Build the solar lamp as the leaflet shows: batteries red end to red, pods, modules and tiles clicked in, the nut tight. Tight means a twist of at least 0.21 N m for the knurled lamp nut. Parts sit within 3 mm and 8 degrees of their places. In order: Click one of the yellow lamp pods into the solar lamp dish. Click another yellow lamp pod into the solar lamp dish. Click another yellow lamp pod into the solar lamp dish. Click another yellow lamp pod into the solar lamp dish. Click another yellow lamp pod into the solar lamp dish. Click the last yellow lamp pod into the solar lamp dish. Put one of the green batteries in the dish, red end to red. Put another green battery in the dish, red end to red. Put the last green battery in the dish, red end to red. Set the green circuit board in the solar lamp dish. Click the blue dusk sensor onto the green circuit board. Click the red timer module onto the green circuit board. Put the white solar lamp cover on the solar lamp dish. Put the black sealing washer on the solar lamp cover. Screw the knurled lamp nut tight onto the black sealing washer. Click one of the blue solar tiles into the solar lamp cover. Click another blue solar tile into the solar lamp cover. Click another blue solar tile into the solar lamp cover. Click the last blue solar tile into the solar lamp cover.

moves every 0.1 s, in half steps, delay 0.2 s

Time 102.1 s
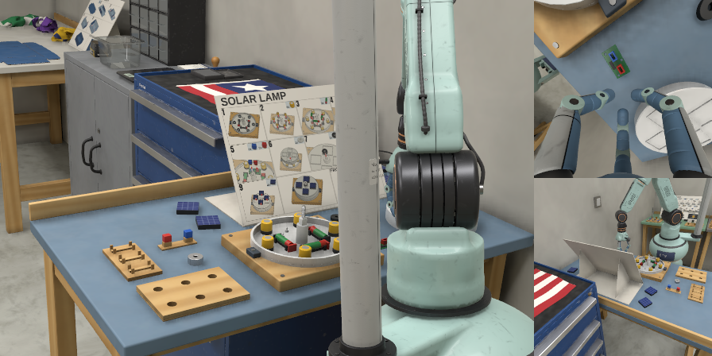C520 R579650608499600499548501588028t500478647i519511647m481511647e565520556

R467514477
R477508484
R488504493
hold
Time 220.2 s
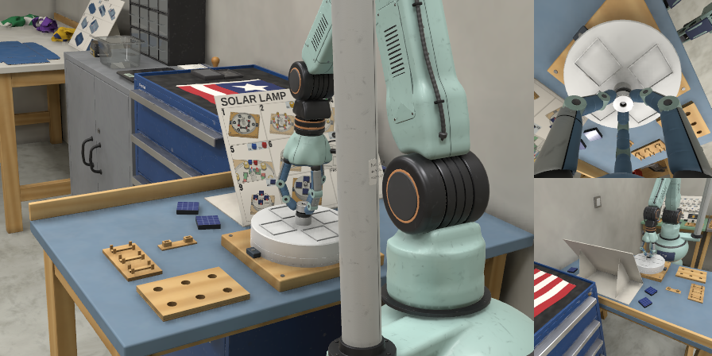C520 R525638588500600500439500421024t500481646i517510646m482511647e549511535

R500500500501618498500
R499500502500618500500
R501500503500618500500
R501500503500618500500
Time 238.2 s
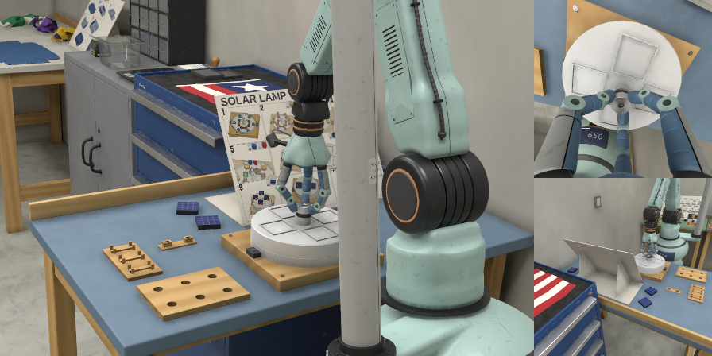C520 R525639589500600500594500533023t500480646i514508645m481511647e548512536

hold
hold
R503500495498504499500
R503500495498508499500
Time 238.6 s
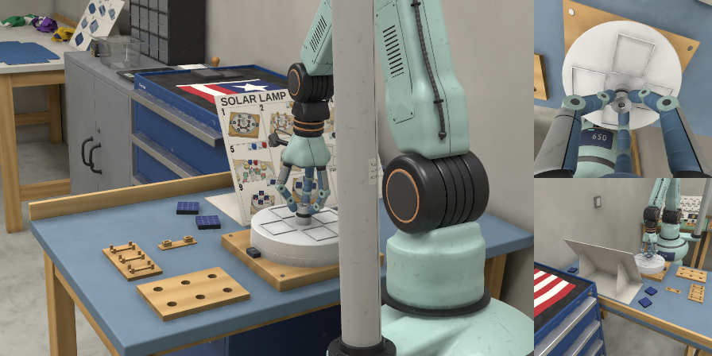C520 R525639589500600500596500527023t500480646i515508645m482512647e548512536

R501502494500510500500
R501502494499508502500
Rt500516492i484503494
hold
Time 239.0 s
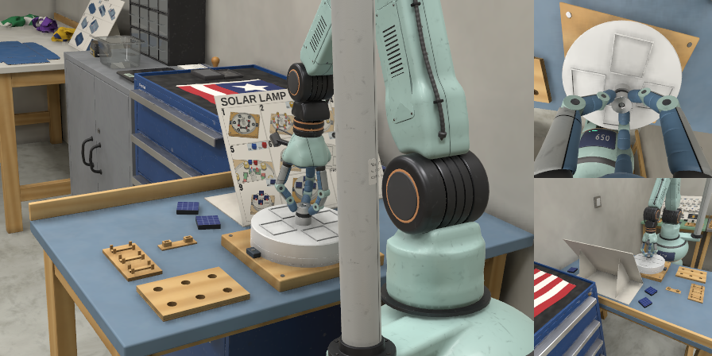C520 R525639589500600501597500522023t500480646i516507646m483512647e548512536

hold
R501500494498502499500
R501500494498504499500
R501502494500506500500
Ri484504494
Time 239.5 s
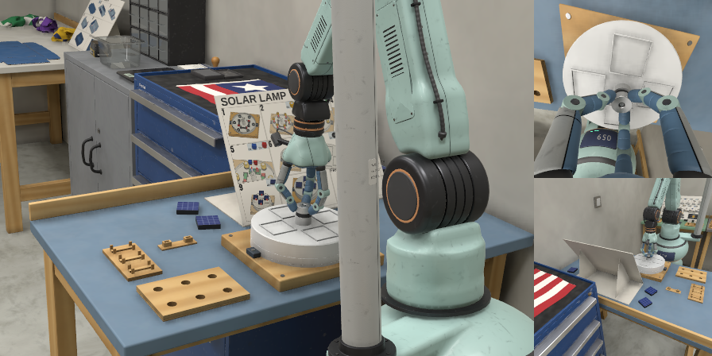C520 R525639589500600500598500521023t500480646i516507646m483513647e548512536

hold
R503500495498502499500
hold
hold
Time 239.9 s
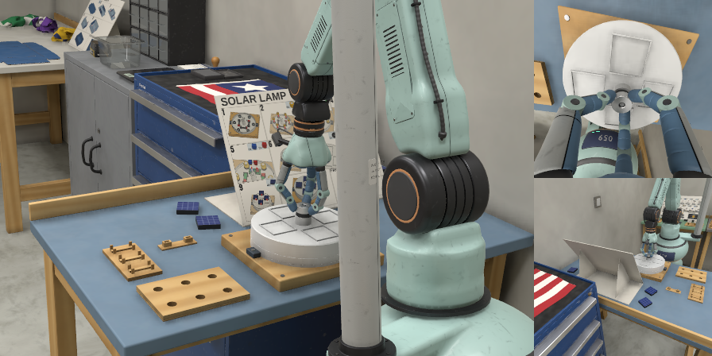C520 R525639589500600500598500519023t500480646i516508646m483513647e548512536

R500500496500506500500i490494495
R500500496500512500500
R500500496498512499500i492493496
R499500497498510499500
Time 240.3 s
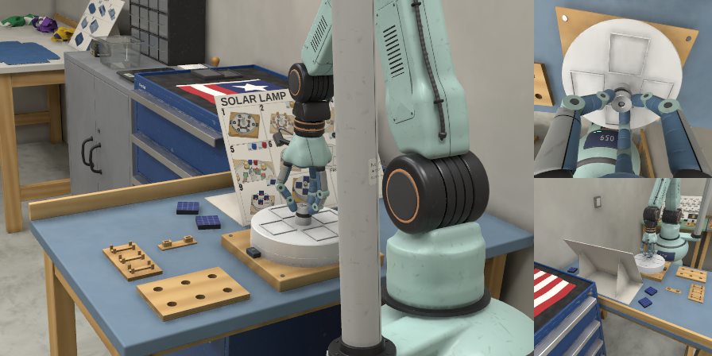C520 R526639589500600500599500515023t500479646i512514645m485512646e548511536

hold
hold
R499502497500504500500i491493495
R499502497500508500500
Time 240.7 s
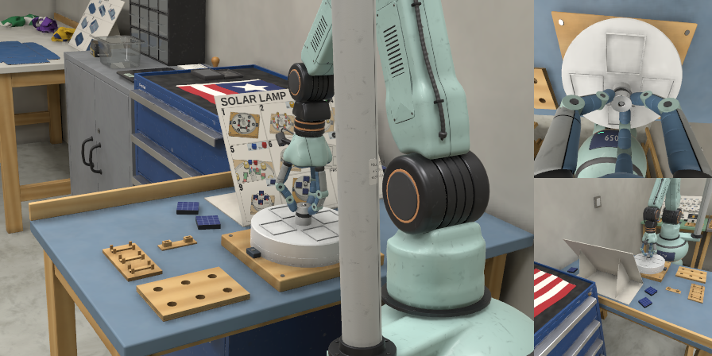C520 R526639588500600500600500510023t500479646i513512646m485512646e548512536

R499500497500508500500
R497500498500508500500
hold
Ri491493495m510477489
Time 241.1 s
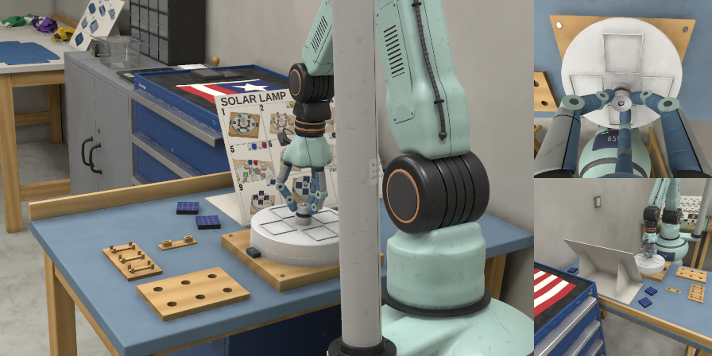C520 R526639588500600500600500505023t500478646i514511646m486512646e548511536

hold
R498500499
hold
R498502499500504500500i491492495
R498500499500508500500
R498500499500508500500
R497502498500506500500
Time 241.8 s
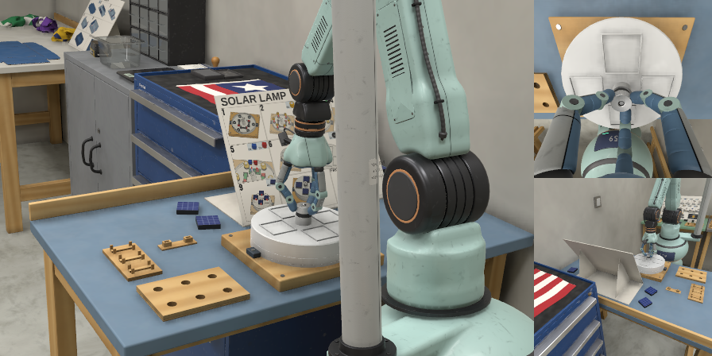C520 R526639588500600500600500503023t500478646i515511646m487513646e548511536

hold
R497500501
Ri490492495m508478490
hold
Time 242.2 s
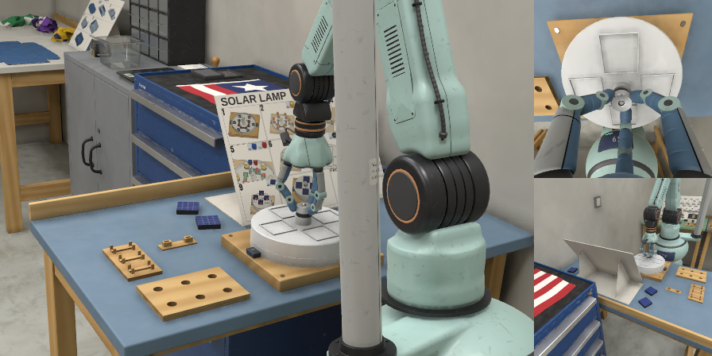C520 R526639588500600500600500499023t500478646i516510646m487513646e548511536

hold
R497500501498504499500
R497500501498506499500
R497500501500504500500
R498500499500504500500
Rt500519491i490491495m507478491
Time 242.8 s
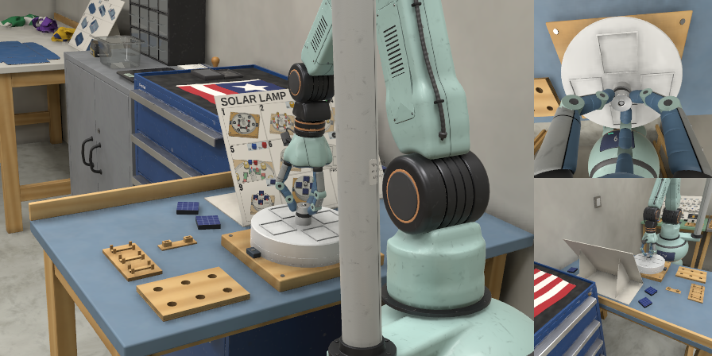C520 R526639588501600500600499496023t500478646i516510646m487513646e548512536

hold
hold
R497502501500502500500t500522489i485489492m511476488
R497502501500504500500i484489491m511475487
R497502501500506500500t500524487i483488490m515480487
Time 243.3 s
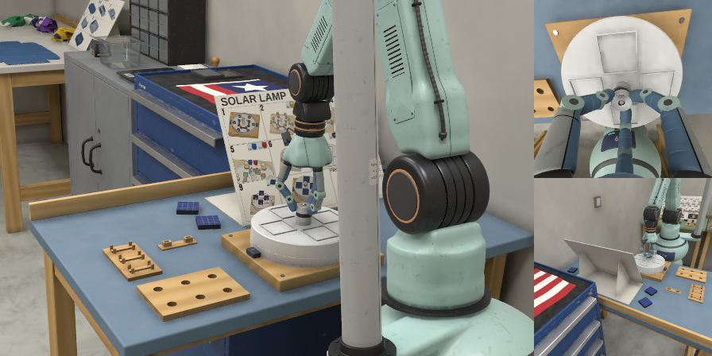C520 R526639588500600500600500495023t500478646i517509646m487512646e548511536

R499502502500506500500t500522488
R499502502500506500500i483487490
R499500502500506500500
hold
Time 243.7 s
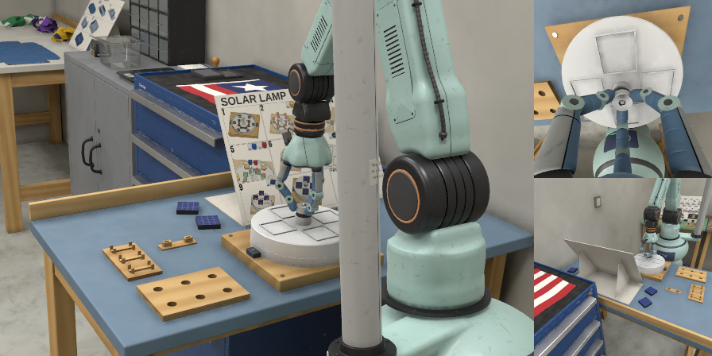C520 R526639588501600500600499492023t500479646i517509646m484508646e548511536

hold
R499502502500504500500
R498502503500506500500
R498500503499506502500m514481488
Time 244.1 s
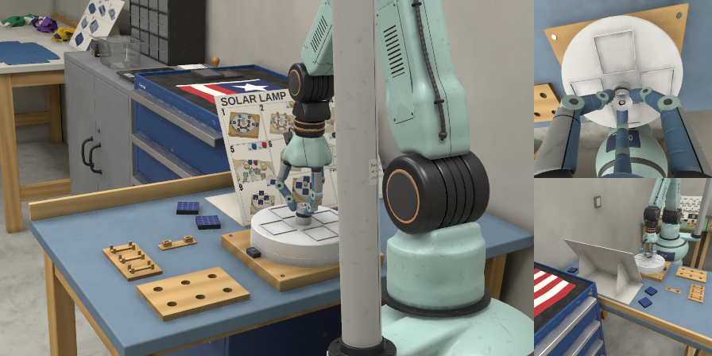C520 R526639588501600500599499489023t500479646i518509646m484508646e548511536

R499500502499506502500
hold
hold
R501500498500500500500t500517492i486491493m513489492
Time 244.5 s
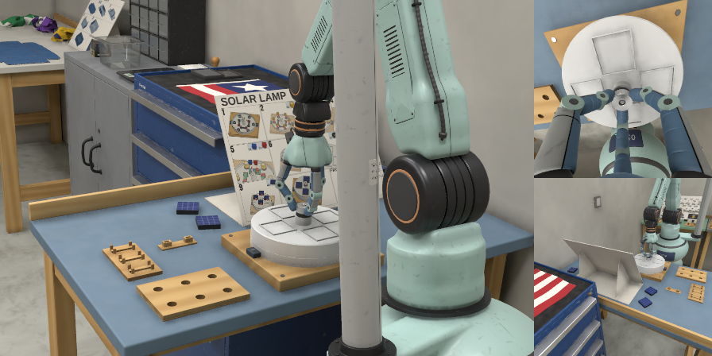C520 R526639588500600499599500485023t500479646i518508646m484508646e548511536

R502500497t500506498i495497498m504495498
R502500497498500499500t500499500i500501500m499501500
R502498497t500497500i502502500m496501500
R501486498t500496499i503502500m495502500
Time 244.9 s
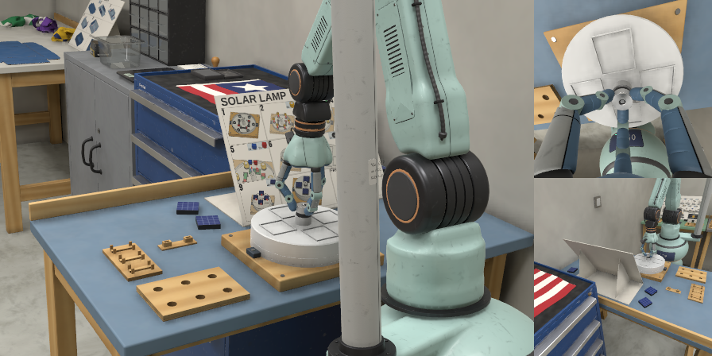C520 R526639587500600499599500485025t500478646i520508647m485508646e548511536

R498470499500498500500t500501499i499500499m499500500
R483462506500490500500t500495500i505503500m492505501
R465464512500480500500t500483501i515510500m482511501
R453482517499472502500t500482500i516512500m481512500
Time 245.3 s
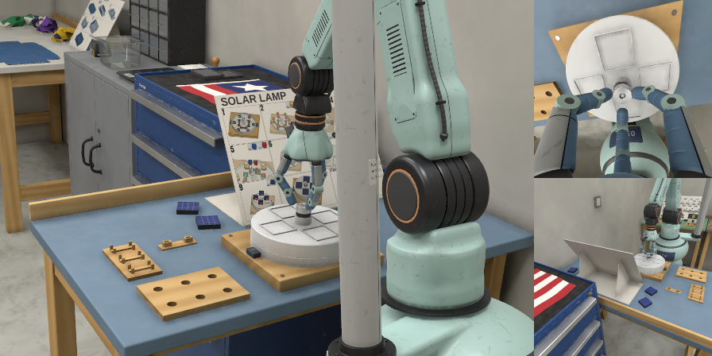C520 R526636587501600499599499485031t500474646i522510647m482510646e550510533

R446500518499468502500t500486500m486509500
R448510519500466500500
R451512518500464500500m497502500
R453514517501464503500
